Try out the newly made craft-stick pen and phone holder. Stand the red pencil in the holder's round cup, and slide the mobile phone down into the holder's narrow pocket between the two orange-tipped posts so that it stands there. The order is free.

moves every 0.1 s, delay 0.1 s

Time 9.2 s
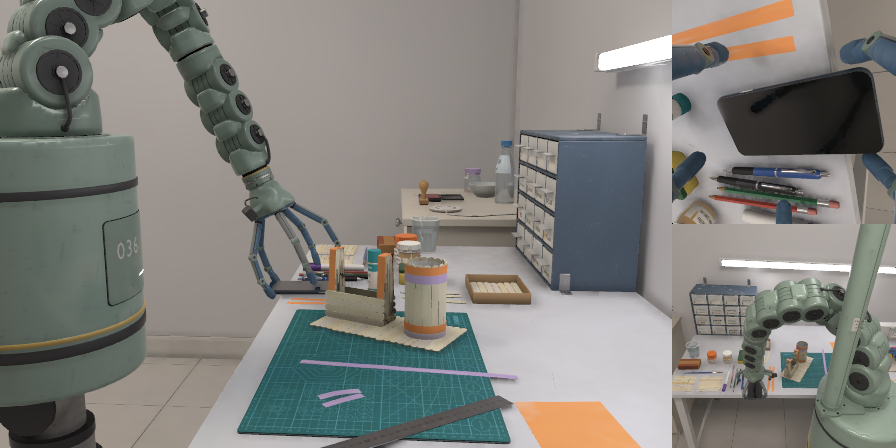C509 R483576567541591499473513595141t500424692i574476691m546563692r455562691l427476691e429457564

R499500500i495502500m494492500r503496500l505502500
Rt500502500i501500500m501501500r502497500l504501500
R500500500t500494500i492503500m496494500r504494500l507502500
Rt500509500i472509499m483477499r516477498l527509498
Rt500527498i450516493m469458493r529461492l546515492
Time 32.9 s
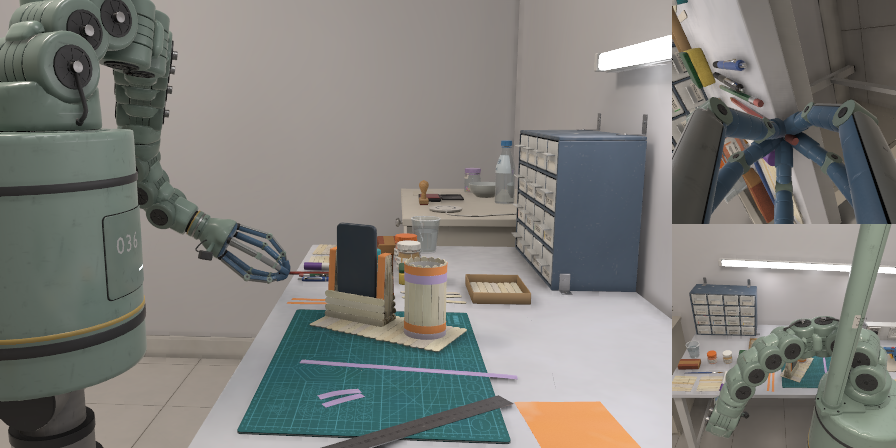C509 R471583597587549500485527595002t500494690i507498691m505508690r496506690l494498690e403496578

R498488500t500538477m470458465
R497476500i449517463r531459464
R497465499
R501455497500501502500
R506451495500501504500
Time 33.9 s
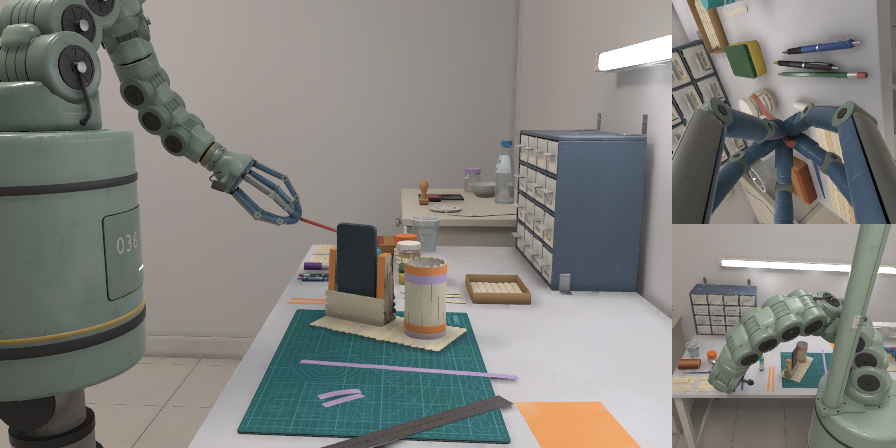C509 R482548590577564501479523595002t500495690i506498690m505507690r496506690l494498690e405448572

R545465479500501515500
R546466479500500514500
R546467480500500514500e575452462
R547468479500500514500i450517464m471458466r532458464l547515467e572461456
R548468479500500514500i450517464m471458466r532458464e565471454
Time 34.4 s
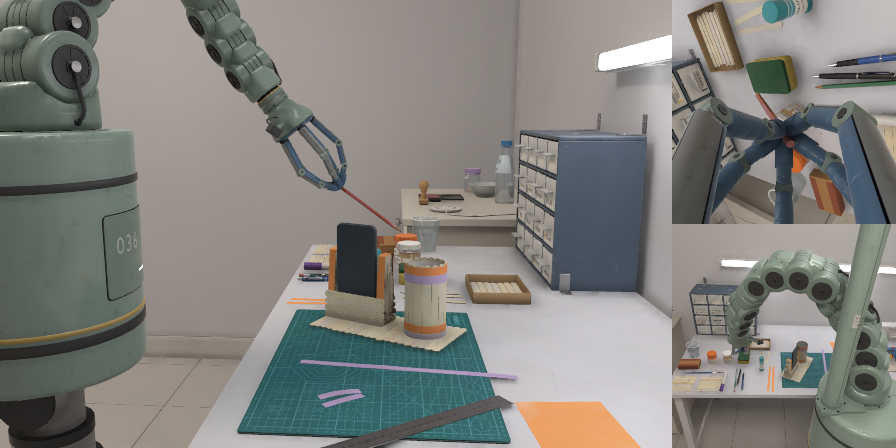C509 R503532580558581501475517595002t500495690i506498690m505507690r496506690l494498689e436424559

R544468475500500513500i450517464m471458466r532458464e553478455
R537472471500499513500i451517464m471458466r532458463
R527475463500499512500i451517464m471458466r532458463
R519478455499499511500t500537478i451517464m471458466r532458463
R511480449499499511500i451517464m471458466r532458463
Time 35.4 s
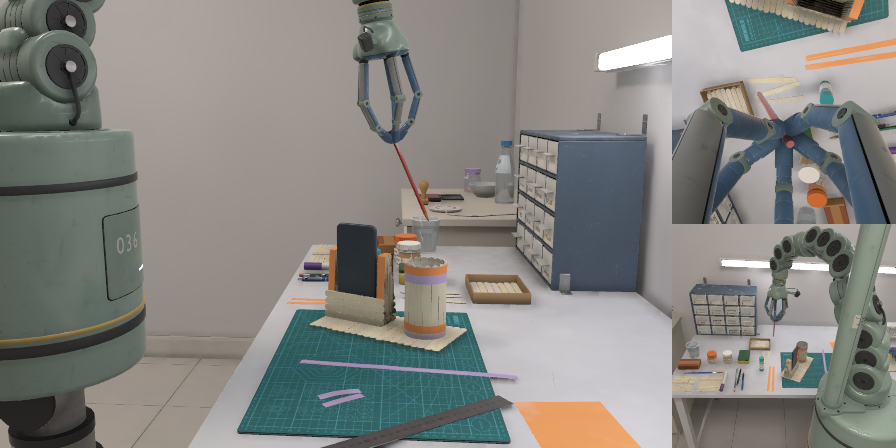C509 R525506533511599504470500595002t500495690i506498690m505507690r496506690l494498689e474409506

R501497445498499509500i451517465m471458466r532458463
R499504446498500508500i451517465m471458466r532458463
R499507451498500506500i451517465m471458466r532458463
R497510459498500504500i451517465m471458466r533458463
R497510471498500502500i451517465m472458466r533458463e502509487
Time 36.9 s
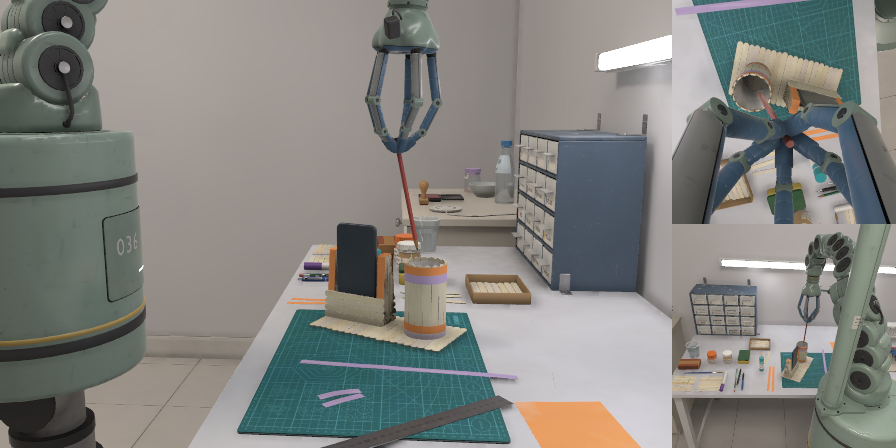C509 R524509498494600502469497595001t500495690i506498690m505507690r496506690l494498689e480414489

R503518498502500500500t501537478i451517465m472458466r533458462l547515467e505515497
R505526498502500500500t501537478i451517465m472458466r533458462l547515467e506518497
R506533499t501537478i451517465m472458466r533458462l547515467
R507537500t501537478i451517465m472458466r533458462l547515467
R507537501t501537478i451517464m472458465r533458461l547515467
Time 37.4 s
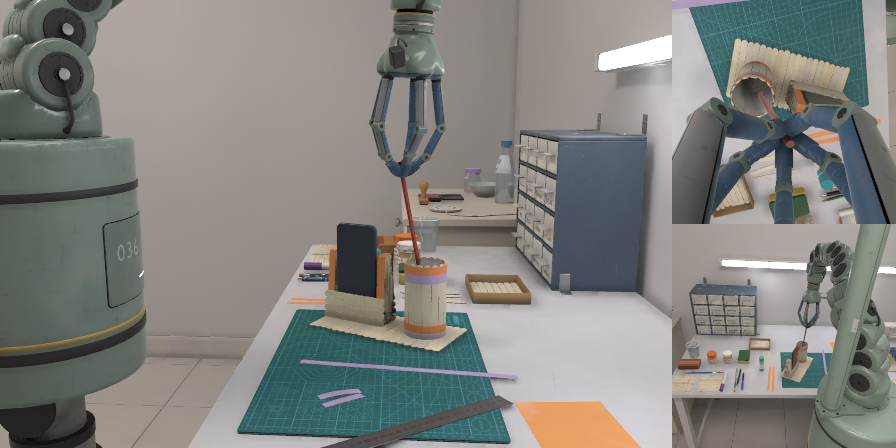C509 R526522497494600505469493595001t500495690i506498690m505507690r496506690l494498689e484425490

R507538500t501537478i451517464m472458465r533458461l547515467
R507534500t501537478i451517464m472458465r533458461l547515467
R505529500t501537478i451517464m472458465r533458461l547515467
R504521501t501537478i451517464m472458465r533458461l547515467
R503514501t501537478i451517465m472458466r534458461l547515467e502511504
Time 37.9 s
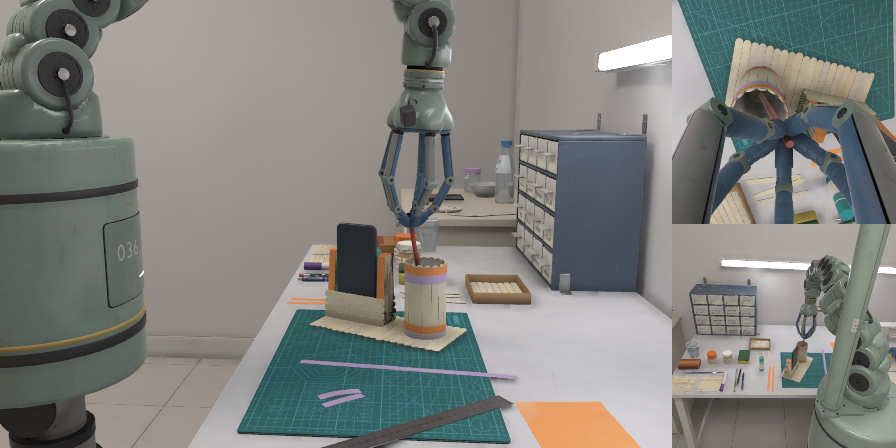C509 R529540498493600505469493595001t500495690i506498690m505507689r496506690l494498689e489437493

R502509500t501537478i451517465m472458466r534458461l547515467e500508503
R501505501t501537478i451517465m472458466r534458461l547515467
R500503500t501537478i451517464m472458465r534458461l547515467
Rt501537478i451517464m472458465r534458461l547515467
Ri451517465m472458466r534458461
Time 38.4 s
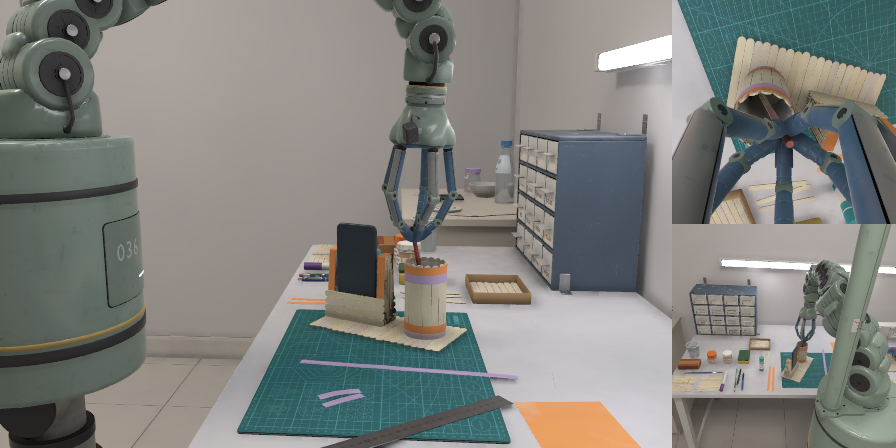C509 R530543498494600505469494595001t500495690i506498690m505507689r496506690l494498689e490439493

Ri451517465m472458466r534458461l547514468
R500500500i451517465m472458466r534458461
Ri451517465m472457466r534458461
Rt501537478i451517464m472457465r534458460l547514467
Rt501537478i451517464m472457465r534458460l547514467
Rt501535480i453517467m473459468r533460463l545514470
Rt500518492i475509487m486479488r517479486l523507488
Rt500499500i500500501m500500501r500500501l500500501
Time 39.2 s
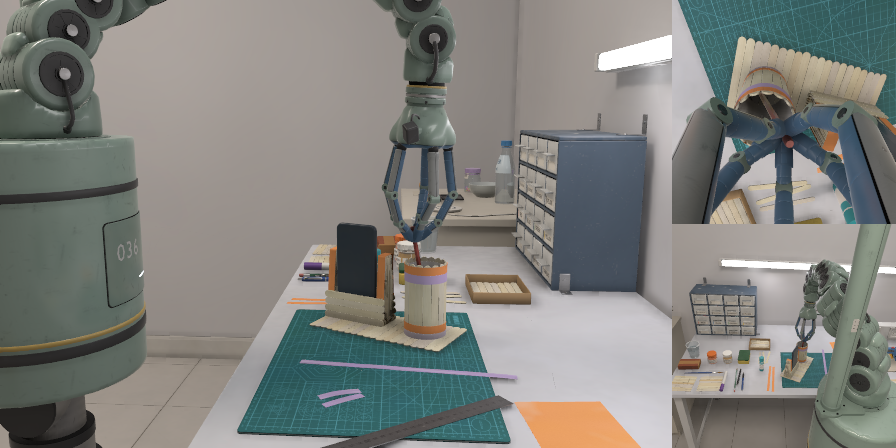C509 R530543498494600505469494595002t500494690i506498690m505507690r496506690l494498690e490439493

Ri501500500m500501500l499500500
Rt500498500i502499500m501501500r500501500l498499500
Rt500498499i502499499m501501499r500501499l498499499
Rt500497499i503499499m501502499r499502498l497499499
Rt500490500i509497500m506508500r494508500l491497501
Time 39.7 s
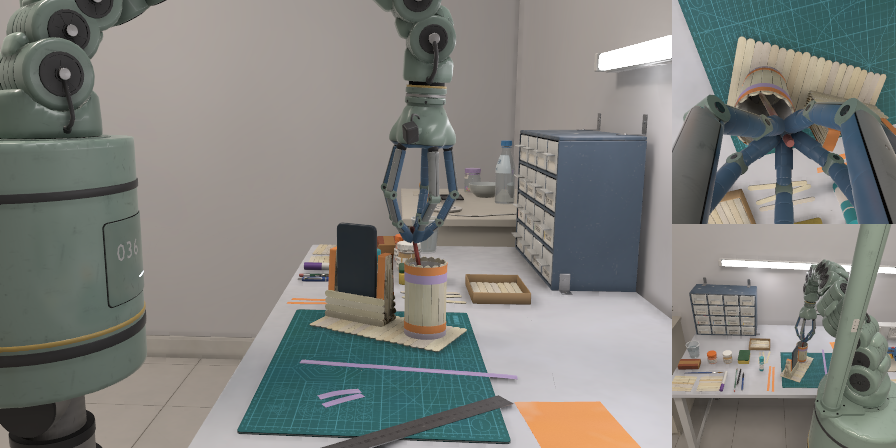C509 R530543498494600505469494595008t500491690i510497691m507509690r494508691l490497690e490439493

Rt500487501i512496501m507510501r493510501l488496501
hold
Rm502503501
hold
hold
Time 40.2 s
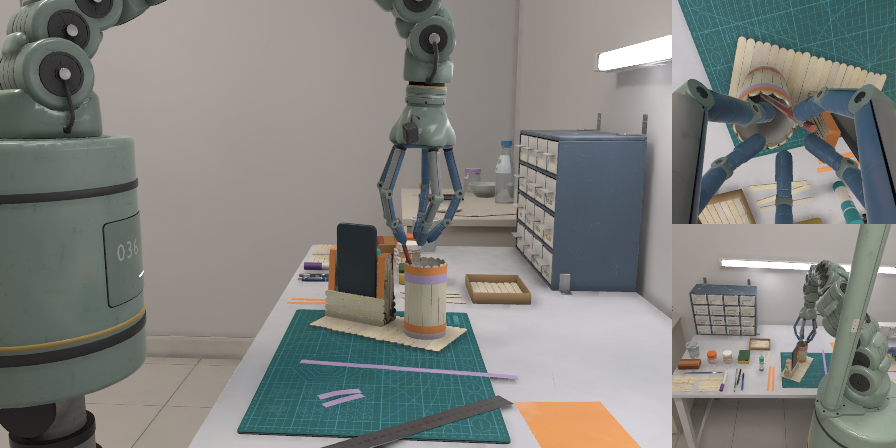C509 R530543498494600505469494595033t500477691i522493692m514519691r487518691l478493691e490439493

R500499500
R500496500
R500491500
R500485499
R498481499
R494478498
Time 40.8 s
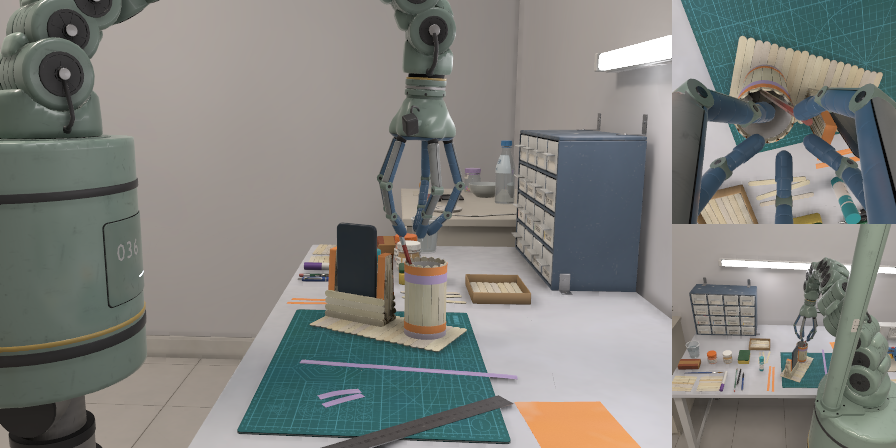C509 R530538497494600505470494595033t500477691i522493692m514519691r487518691l478493691e488434492

R485476498
R476475497501500501500
R471476497
R471479496
R476485497
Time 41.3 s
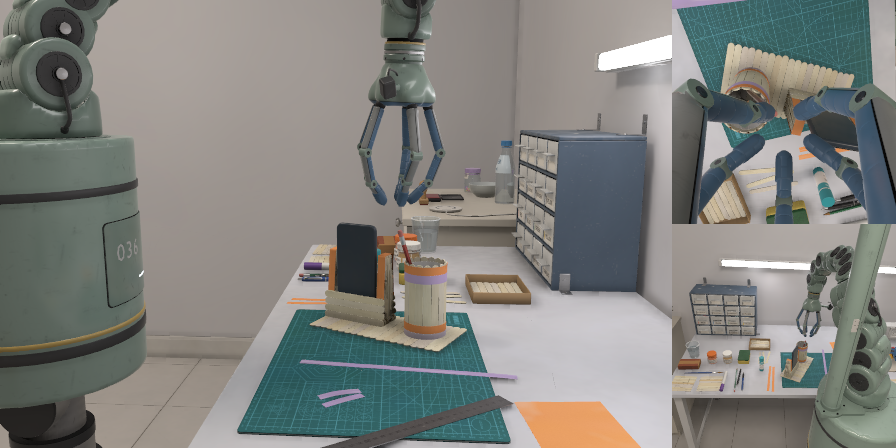C509 R519526496495600505469494595033t500477691i522493692m514519691r487518691l478493691e478421480

R483490498
R491495499
R496498499500500501500
hold
hold
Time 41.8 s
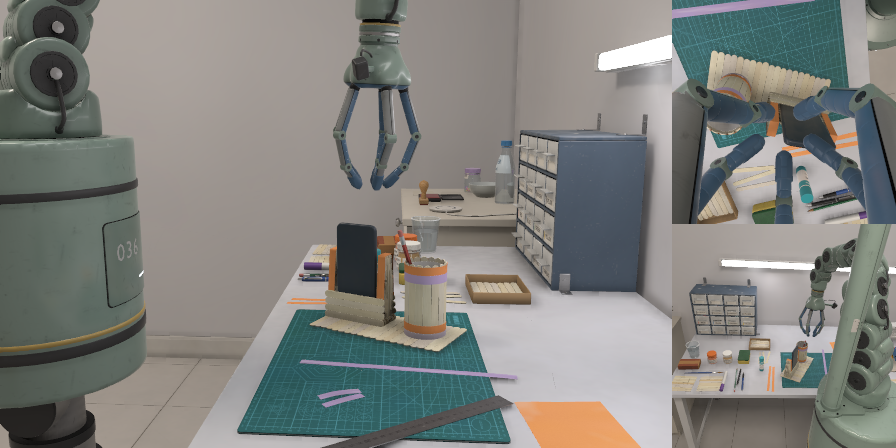C509 R513522496495600505469493595033t500477691i522493692m514519691r487518691l478493691e475418477

hold
hold
hold
hold
hold
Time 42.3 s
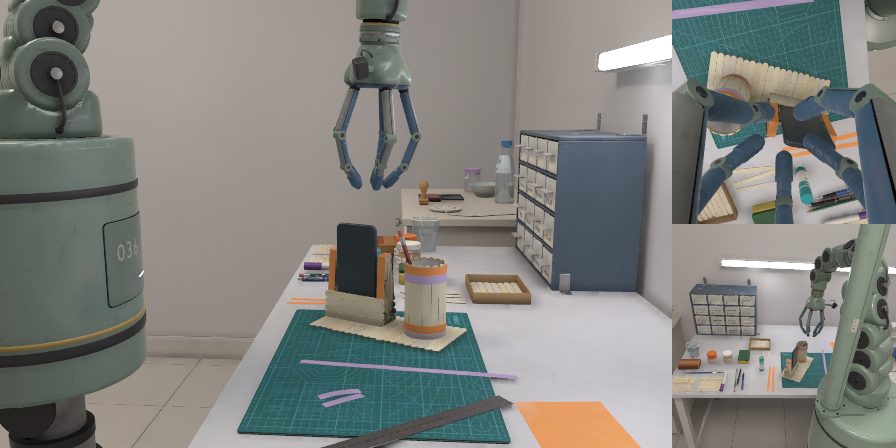C509 R513522495494600505469493595033t500477691i522493692m514519691r487518691l478493691e475418477

hold
hold
hold
hold
hold
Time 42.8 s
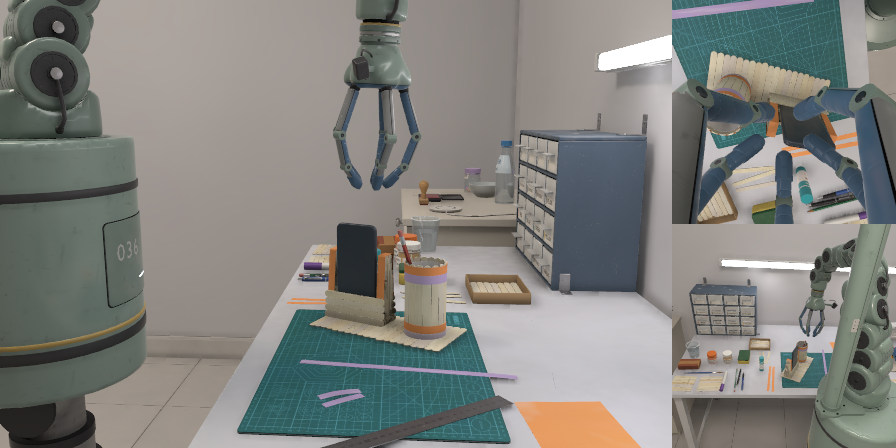C509 R513522495494600505469493595033t500477691i522493692m514519691r487518691l478493691e475418477

done
